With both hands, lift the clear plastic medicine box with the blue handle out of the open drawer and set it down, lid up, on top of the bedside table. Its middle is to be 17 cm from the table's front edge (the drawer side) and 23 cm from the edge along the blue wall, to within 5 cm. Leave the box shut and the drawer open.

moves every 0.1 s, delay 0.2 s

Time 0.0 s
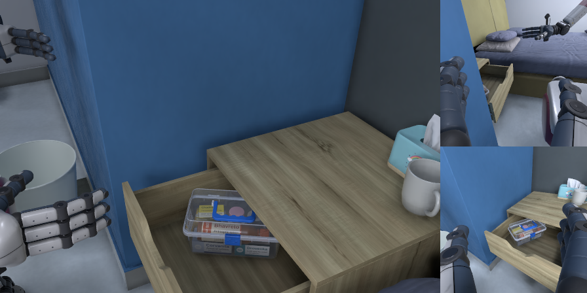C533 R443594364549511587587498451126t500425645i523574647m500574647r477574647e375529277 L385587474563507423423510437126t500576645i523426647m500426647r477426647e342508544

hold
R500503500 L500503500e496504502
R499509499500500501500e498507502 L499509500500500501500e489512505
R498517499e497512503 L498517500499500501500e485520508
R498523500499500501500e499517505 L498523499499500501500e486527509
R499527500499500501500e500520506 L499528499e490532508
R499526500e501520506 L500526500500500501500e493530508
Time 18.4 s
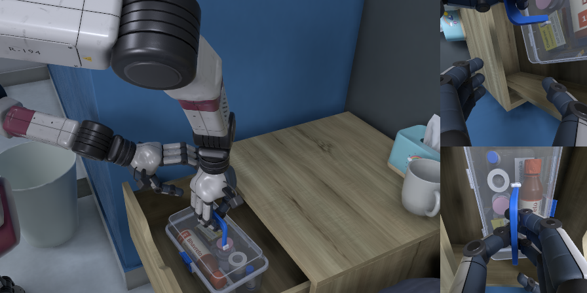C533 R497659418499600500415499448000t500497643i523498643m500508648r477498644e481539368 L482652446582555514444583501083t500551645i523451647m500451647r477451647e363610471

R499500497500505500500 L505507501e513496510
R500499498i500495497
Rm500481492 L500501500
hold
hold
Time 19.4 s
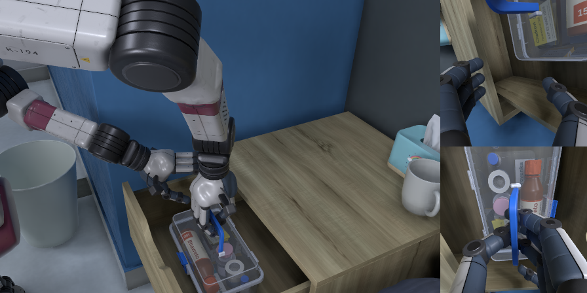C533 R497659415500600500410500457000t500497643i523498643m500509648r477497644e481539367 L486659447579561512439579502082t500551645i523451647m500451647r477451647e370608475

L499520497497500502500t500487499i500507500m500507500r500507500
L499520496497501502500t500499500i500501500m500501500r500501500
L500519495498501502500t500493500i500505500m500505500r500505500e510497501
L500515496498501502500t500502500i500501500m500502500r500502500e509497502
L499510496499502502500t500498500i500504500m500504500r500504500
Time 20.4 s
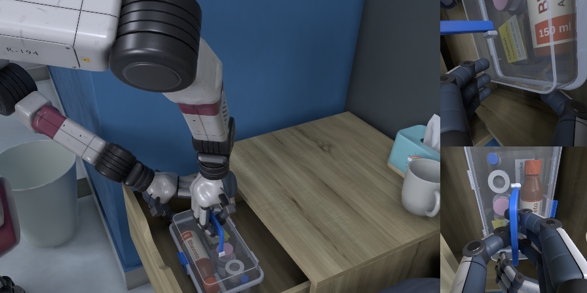C533 R497659415500600500410500457000t500497643i523497643m500509648r477497644e481539367 L485673442576565504435576500063t500540645i523459647m500460647r477460647e375607474

Ri500496498
hold
Lt500497500m500501500r500501500
R500498501500501500500 Lt500493500i500503500m500503500r500503500
L500499499t500489499i500505499m500505499r500505499
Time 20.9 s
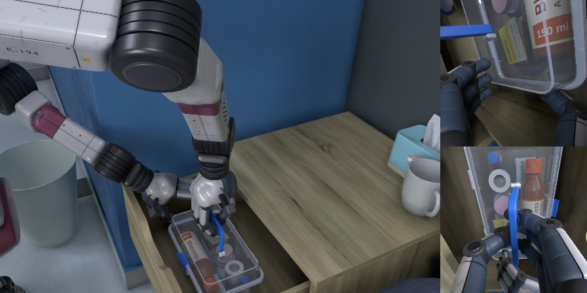C533 R497659415500600500410500457000t500497643i523497643m500509648r477497644e481539367 L485673441576565503435576501063t500541644i523460647m500461647r477461647e375606475

hold
Lt500487498i500507499m500507499r500506499
R499498500 L499498498t500492499i500505500m500504500r500502500
R499495500i500497499 L499496497t500490499i500508500m500506500r500504500
R498492500 L499493497t500493499i500506500m500504500r500502500
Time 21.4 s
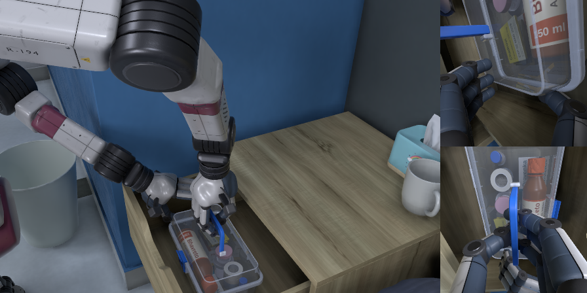C533 R497659415500600500409500458000t500498643i523496642m500509648r477496643e481539367 L485673441576565503435576501053t500536644i523463646m500465646r477467646e375607475

R498487500 L498488497t500495500i500504500m500503500r500501501
R497483500500500499500 L497484497t500497500i500503500m500501500r500499500
R496478499501500498500 L497479497t500498500i500502500r500498500e494502504
R495474499502500497500r500495497 L497475497t500498500m500499500r500498500e493502505
R496470499503500494500t500520487 L497470497t500499500i500501500m500499500r500499500e494502506
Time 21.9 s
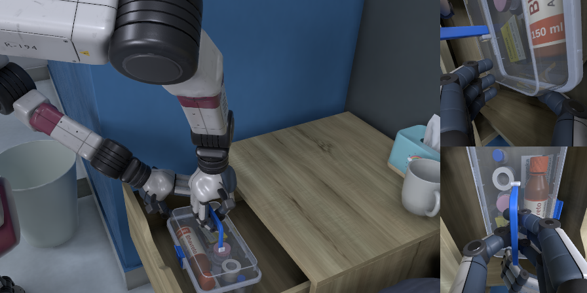C533 R496653415501600500409501458000t500498643i523496643m500509648r477496643e482533365 L484668440576565503435576501052t500536645i523464647m500466646r477468646e373607477

R497466500504500491500m500480491 L497467498t500499500i500501500m500501500r500501500e495501507
R498462500505500488500 L497464498500499499500i500501500m500501500e496500507
R498459500506500486500 L498461499499499498500i500501500e498500506
R499458500507500485500 L499459499499499498500t500496499i500502500e499500505
R501458501508499484500 L499459500500499498500t500492499i500504500m500503500r500503500e501499504
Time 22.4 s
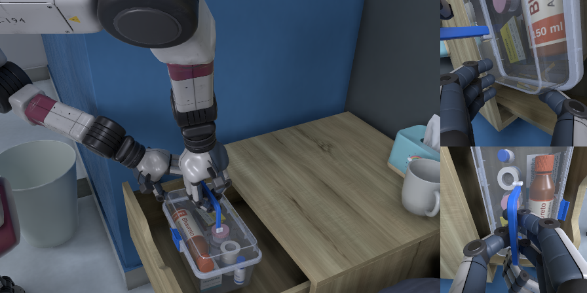C533 R495637414517598507411518458000t500498643i523495642m500509648r477496643e481518356 L482651440577564503436577501054t500537645i523464647m500466646r477468646e370608481

R502459502508499484500 L500460500500499498500t500486497i500507499m500506499r500505499e503499503
R503460503508498485500 L500462500500499498500t500484497i500509499m500508499r500506499e504499501
R504464503507498486500 L500466500500498497500t500486497e504499500
R504468502506498487500 L501469500500498497500t500489498i500509499m500509499r500504500e504498499
R503475502505498490500 L501475500500499498500t500494499i500507499m500506499r500501500e504498499
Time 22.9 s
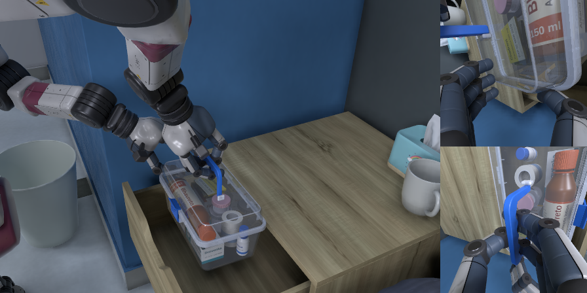C533 R497615415543588522421548461000t500499643i523495642m500509648r477496643e478512342 L482630440579561504439579499048t500532644i523465647m500467646r477473645e371607482

R502482502504498493500r500495498 L501482500t500496500i500505500m500504500r500499501e503499499
R501490501502499496500t500520487i500499500 L500490499500499499500t500498500i500504500m500503500r500497501e502500499
R500495501 Lt500499500i500503500m500502500r500497501e501500499
L500499500500500500500
R500499500 Lt500498499i500502499m500501500r500498500
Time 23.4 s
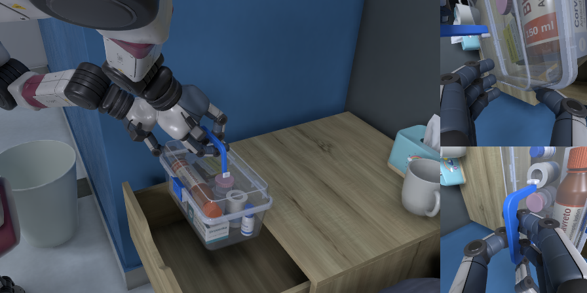C533 R498606416554579529430561463000t500499642i523495643m500510649r477496643e476511337 L482621440581559505442581498048t500533645i523466647m500468646r477473646e372607482

Rr500494497 Lt500499500
R501499501500499500500 Li500501500r500499500
R503498503501497500500 L501500500500500499500t500499500i500500501m500501500r500501500
R507498506501494499500 L502500502500499498500t500495499i500502500
R512498509501491498500 L503500503500499497500t500491498i500504499m500504499r500504499
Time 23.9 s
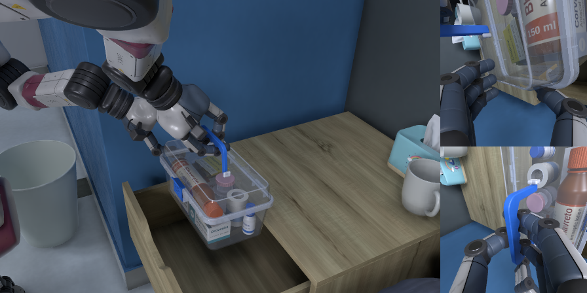C533 R499606417554579530431561462000t500500642i523495643m500510649r477496643e476511337 L482621440581558505442581498049t500535645i523466647m500468646r477471646e372607482

R516498513501488498500 L505500503500499497500t500485497i500508499m500507499r500506499
R520498515502485498500t500520486 L507500503499499496500t500481495i500510498m500510498r500508498
R521498517503483497500 L509499503499498495500t500480494i500512498m500511498r500508498
R521498517503483498500i500497497 L510500503500498495500t500487496m500508499r500507499e500501495
R521498517503483498500 L510500501500498495500t500490497m500507499r500504500
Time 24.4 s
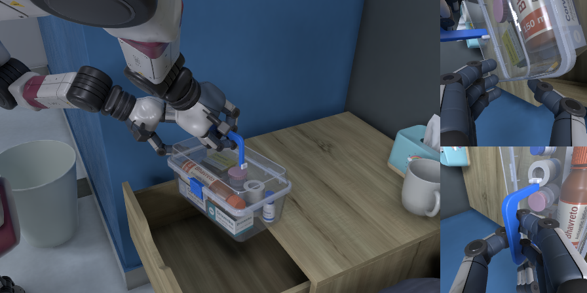C533 R507605423549576543443565450000t500500642i523495643m500510649r477497644e476511337 L485621442584553507447585496033t500524643i523471646m500474645r477478645e372607483

R520498518503483498500i500497498 L510501501500498495500t500496499i500503500m500503500r500498501
R518499518503483499500i500499500 L510502502501499494500t500503501i500501500m500500501r500492502
R517500518502483499500 L509502502501499494500t500505502i500500501m500499501r500491502
R516500518502483499500 L508503501501499494500t500505502i500501501m500500501
R515501518501483500500 L509504501500499494500
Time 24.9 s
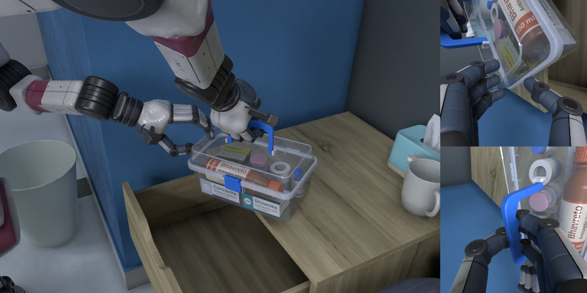C533 R517606433535572560463569438000t500501642i523493641m500511649r477497644e478510344 L490621443589544510456590495033t500524644i523473646m500474646r477478646e373607481

R515502519501483500500i500498499r500494497 L510504501500500494500t500501501m500501500
R514502519501483500500 L511504501501500494500e501499494
R512503517501485500500 L511505500501500495500t500499500i500501500m500501500r500498501e502499492
R510505515501487500500 L509506500501500495500
R507508512501490500500 L507506500501500496500r500496502
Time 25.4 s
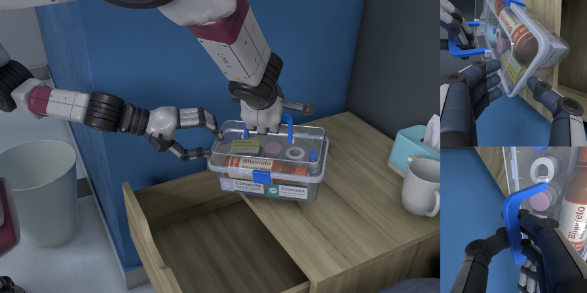C533 R526607443514570569485571431000t500502641i523493641m500511649r477497644e481512359 L496623444593535511466594495037t500528645i523474647m500473647r477477646e373607478

R505509508501493500500m500477490 L505508500r500498501
R502508505500495500500r500495498 L503508500500500498500
R501508502500497500500 L501508500r500501500
R500507501t500517488i500497499 L500507500
R500505500500499500500 L500505500
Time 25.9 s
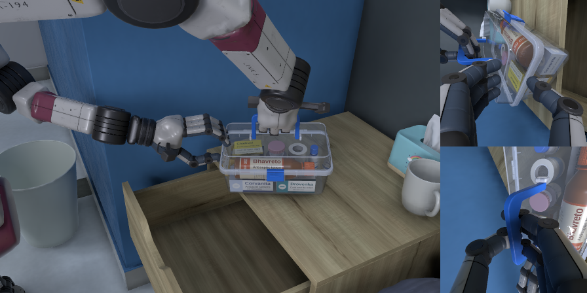C533 R528612448503570572496572431000t500503641i523493641m500512649r477496643e482520366 L499627444595529512471596496036t500528645i523474647m500474647r477474647e374607476

R499503501 Li500499500
Ri500498499r500498499 Lt500500499r500501499
R502500500t500517488r500499500 L499501500t500503500i500498500m500499500r500498499
R504499499500501500500 L497501500i500499499m500499499
R509499500500502499500 L495500499t500505500i500496499m500496499r500495499
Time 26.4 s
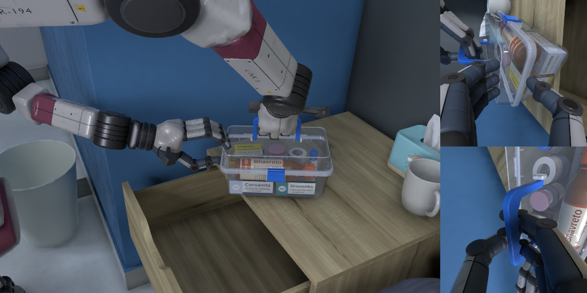C533 R528614449502569572497572431000t500503640i523491641m500512649r477493642e482522367 L499629444595529512471596496037t500527645i523472647m500472647r477473647e374607476

R515499501500503498500 L492499498i500497499r500497500
R523498501500505497500i500497498 L489498497t500506500i500495499m500495500r500495500e489504498
R530498501500506497500 L487497496i500497500
R533498502500506497500i500496497 L485497496t500506500i500495500m500495500r500495500
R534499503500507496500 L485497496r500496500
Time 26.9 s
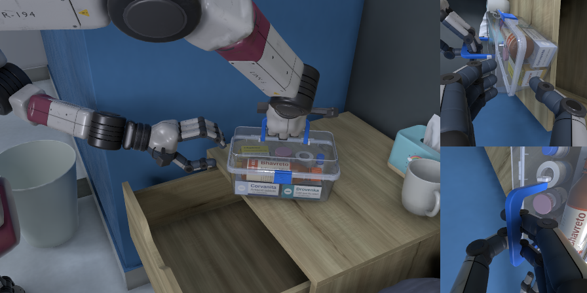C533 R537614449508569572495572431000t500504640i523493641m500512649r477493643e482526370 L495629443595530511471596496048t500533645i523467646m500468646r477468646e370608476

R531499502500507496500r500500501 L485497495t500506500i500495500m500495500r500494500
R528499501500506497500i500496498r500496497 L485498496
R523499500499504497500t500515490i500498499 L485498496t500505500i500495500m500495500r500495500e487503498
R517499501499503497500 L488497496t500504500e488503497
R511499501500503498500t500511493i500501501m500480492r500501500 L490498497m500497500r500497500
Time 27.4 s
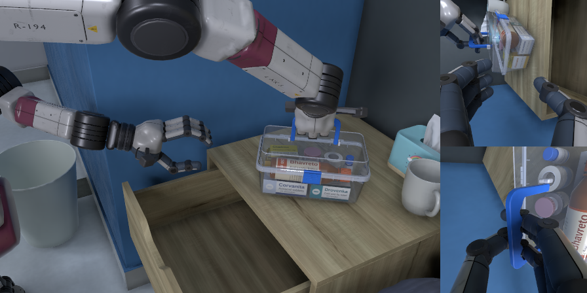C533 R553614450518568571491573432000t500504640i523493641m500512650r477492642e481535379 L486627441595530512471596496060t500540645i523462646m500462647r477462646e363610477

R507498501t500496499i500511503m500493496r500511503 L494499498
Rt500479504i500518504m500508499r500525506 L496500499
R501499500t500474504i500522503m500514499r500529505 Lt500501500
Ri500519502m500512498
Ri500514501m500506498r500513501
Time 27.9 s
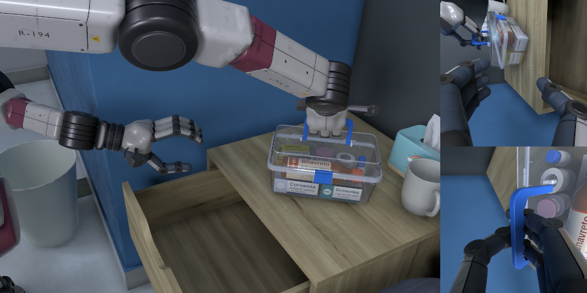C533 R558614451522568570491573432001t500495642i523505645m500514648r477505645e480538381 L483627439595529512471596496066t500543645i523459646m500459646r477459646e361611476

Rt500493500i500508501
hold
R499499498t500496500i500503500m500502500r500503500
R499497496i500502500
R498494492t500493500i500507500m500507500r500507500
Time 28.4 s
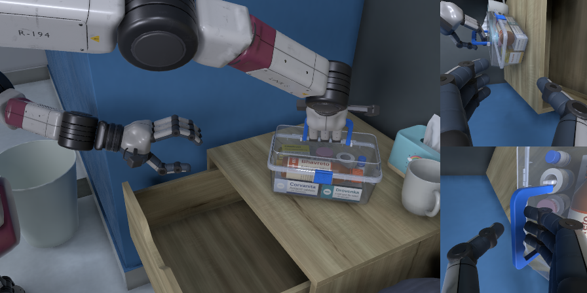C533 R558614450522568570491573432028t500476645i523522646m500522646r477522647e480537381 L483627439595529512471596496067t500543645i523459646m500459646r477458646e361611476

R497490488
R493485482t500492500i500508500m500507500r500507500
R490480477t500491500i500508500m500508500r500508500 L500499500
R485474473i500507500m500507500e501462460
R481468470t500490500i500509500m500510500r500510500e497459456
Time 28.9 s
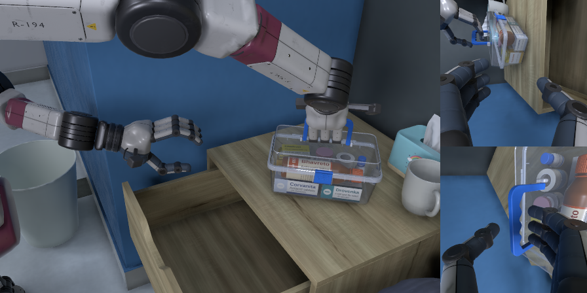C533 R555609444523568570491573432043t500469645i523530647m500530647r477530647e482525370 L483627440595529512471596496067t500543645i523459646m500459646r477458646e361611476

R478464468t500493500i500506500m500506500r500506500
R476462467t500489500i500510500m500510500r500510500
R476465468t500494500i500506500m500506500r500506500
R479468471t500490500i500510500m500510500r500510500
R484474477t500494500i500506500m500506500r500506500
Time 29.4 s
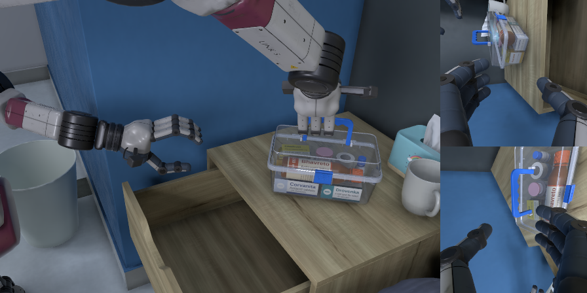C533 R544591428523568570491573432067t500457645i523542647m500542647r477542647e477504347 L483627440595529512471596496067t500543645i523459646m500459646r477458646e361611477

R490483485t500493500i500506500m500506500r500506500
R495491492
hold
R500499499
Ri500501500
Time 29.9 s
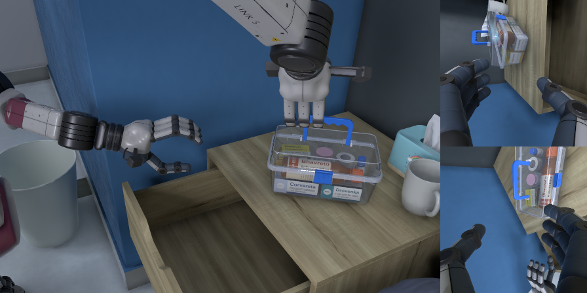C533 R538581419522568570491573432083t500449645i523550647m500550647r477550647e472495339 L483627439595529512471596496067t500543645i523459646m500459646r477458646e361611476

hold
R500500500
hold
hold
hold
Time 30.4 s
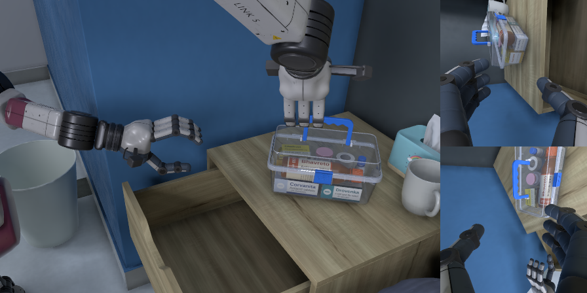C533 R538581419522568570491573432085t500448645i523551647m500550647r477550647e472495340 L483626439595529512471596496067t500543645i523459646m500459646r477458646e361611476

hold
hold
hold
hold
hold
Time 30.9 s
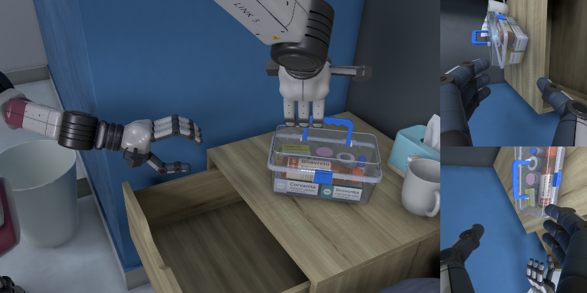C533 R538581419522568570491573432085t500448645i523551647m500550647r477550647e472495340 L483626440595529512471596496067t500543645i523459646m500459646r477458646e361611476

done
